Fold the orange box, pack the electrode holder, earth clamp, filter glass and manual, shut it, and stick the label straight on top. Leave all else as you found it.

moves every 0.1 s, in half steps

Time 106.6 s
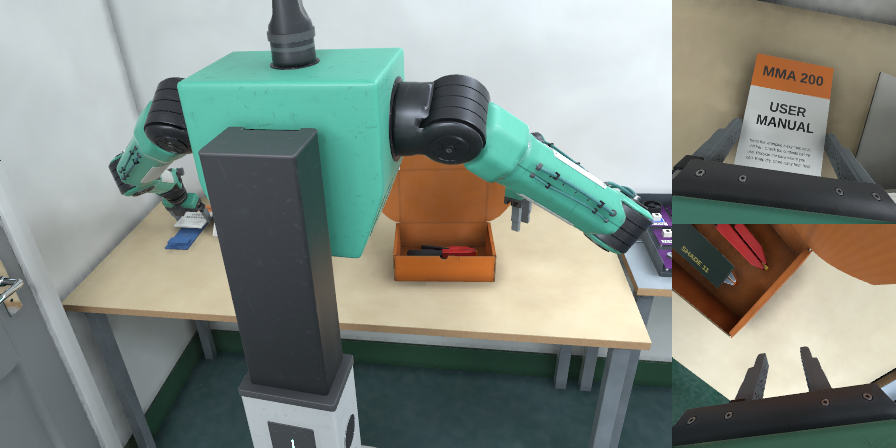C530 R598700571500600500568500574041e613645478 L353731671510588546598500478105e359637564

L501494496
L501478498
L501456496
L499430496
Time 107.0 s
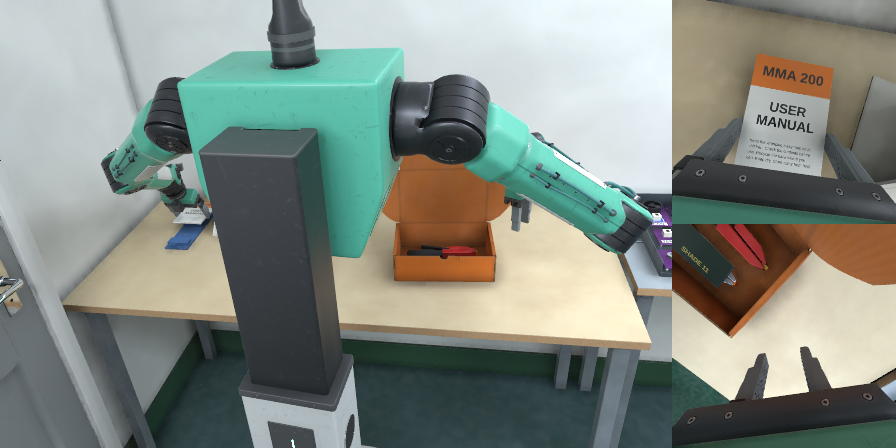C530 R598700571500600500568500574041e613645478 L353727671510588546598500478105e355635563

L500412494
L501396496
L503386497500504500500e450440485
L503374497500512500500e454436486
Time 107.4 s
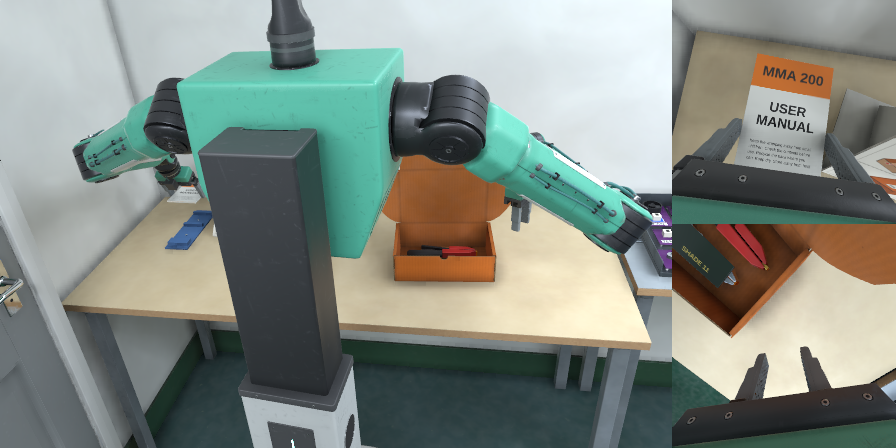C530 R598700571500600500568500574041e613645478 L353703671511588546597501476105e344624558

L503368497500518500500e460438486
L503364497500520500500
L506364496501520498500
L511364493501522498500
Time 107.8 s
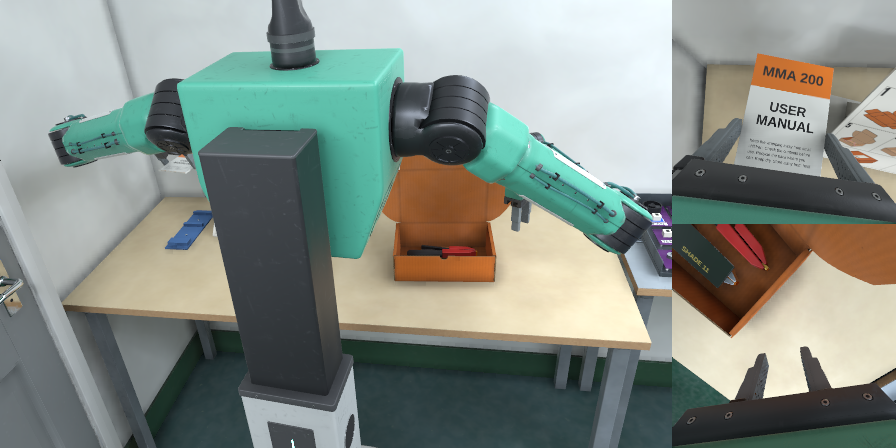C530 R598700571500600500568500574041e613645478 L354676670517588544593500463105e335611554

L522370486498522499500
L549386472498524499500
L578408457500526500500
L602446444500526500500
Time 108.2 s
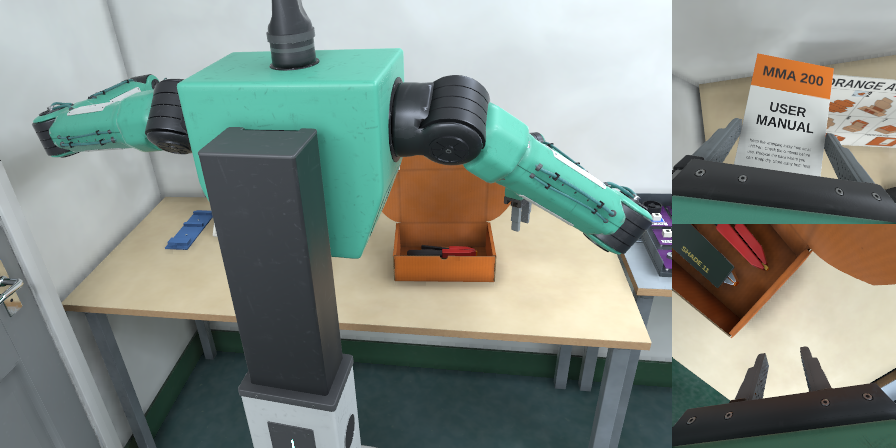C530 R598700571500600500568500574041e613645478 L366654664524588540585501447105e331603551

L615474436501526498500
L618498432501524498500e492488491
L620510433499520497500
L621514431498520499500
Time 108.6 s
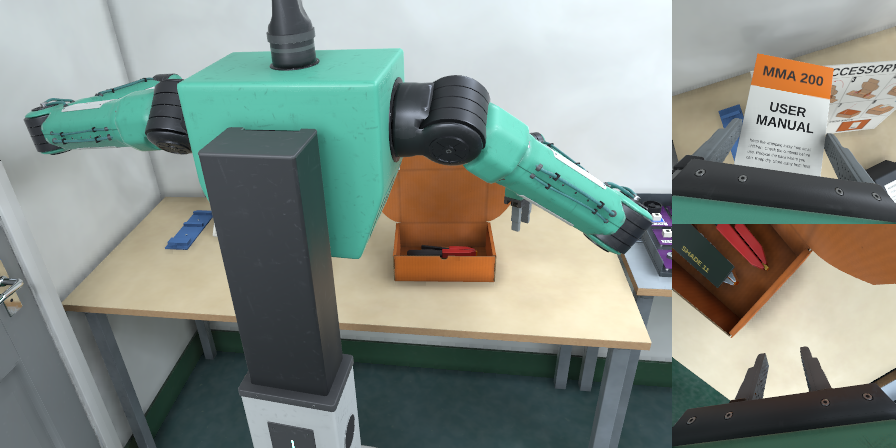C530 R598700571500600500568500574041e613645478 L387653652530588536576501435105e329600548

L621516431500520500500
L621512431501520498500
L620512433499520497500
L620512433498520499500
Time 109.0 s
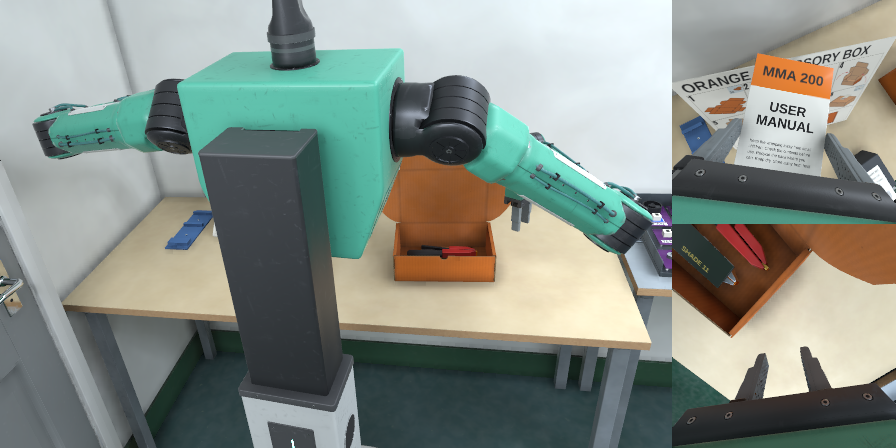C530 R598700571500600500568500574041e613645478 L415657637536588530565500424105e331604550

L618512432500520500500
L618512432501520498500
L619512430501522498500
L616510432500520500500e548544544
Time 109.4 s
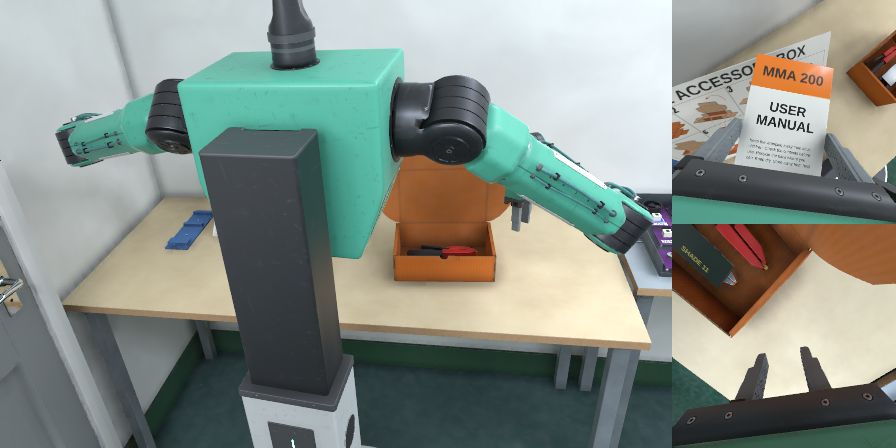C530 R598700571500600500568500574041e613645478 L440660623540588525553500415105e338613557

L615510434500520500500e556544546
L615510434500520500500
L616512432500520500500
L616512432501520498500
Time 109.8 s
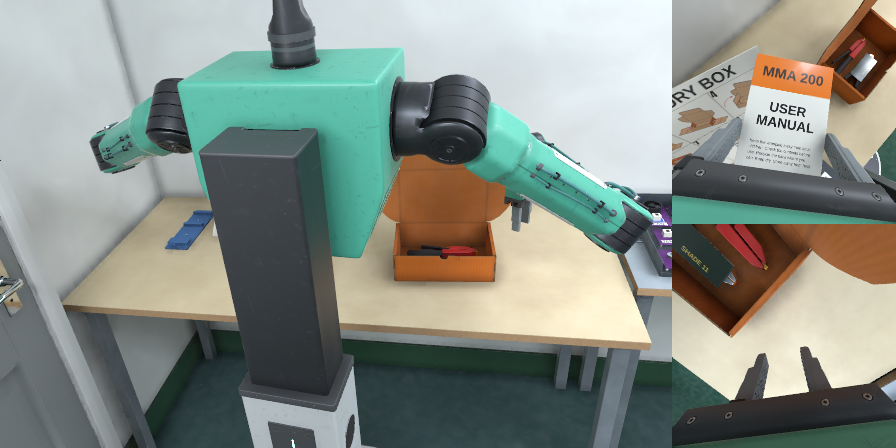C530 R598700571500600500568500574041e613645478 L464662609542589519540501408105e351623566

L615512434501520498500
L615512434500520500500
L617514434500520500500
L616522438500520500500e604540535
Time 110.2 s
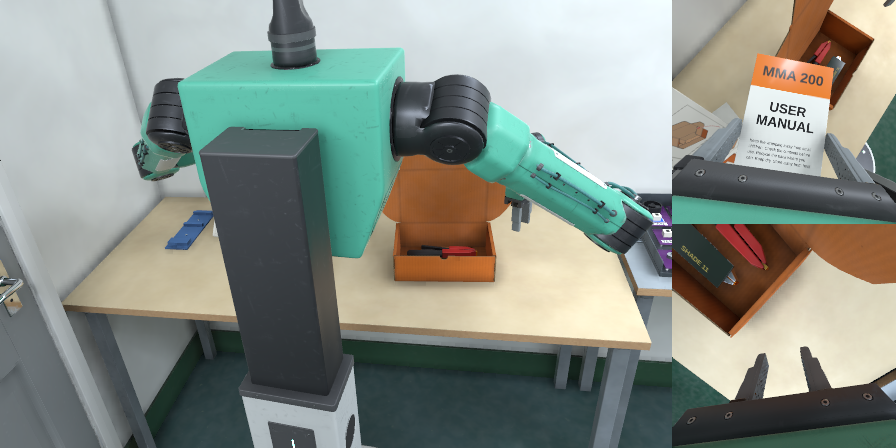C530 R598700571500600500568500574041e613645478 L486665597545588513528500404105e370633575

L614530446499520497500e604536529
L613544454499522497500
L610556461501522498500
L605566472500522500500
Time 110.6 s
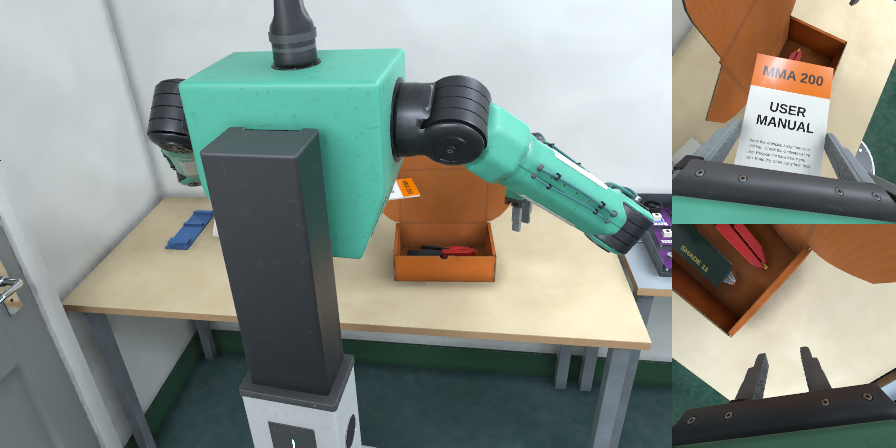C530 R599700571500600500568500574041e613645478 L513676586547588505511500401105e392641579

L602576480500520500500
L597586489500520500500
L593590494501520498500
L588586496501518498500
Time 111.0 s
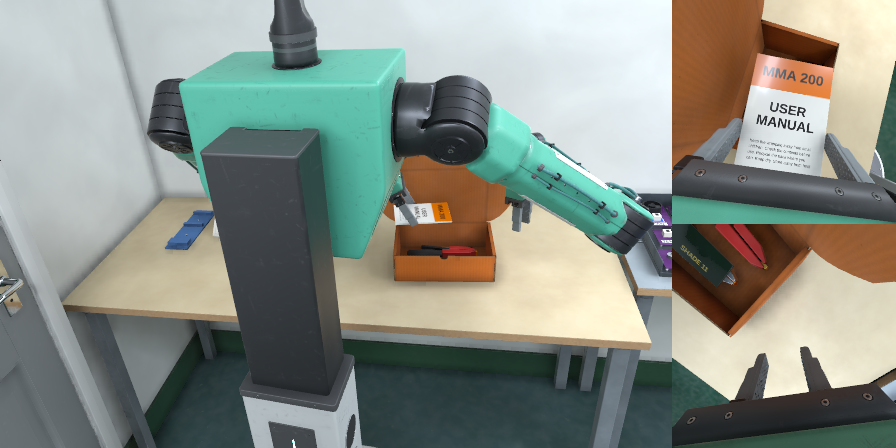C530 R599700570500600500568500574041e613645478 L534694583547588497496499400105e412648578

L582580496501518498500
L562562498503514499500
L540544499503508499500
L516522501
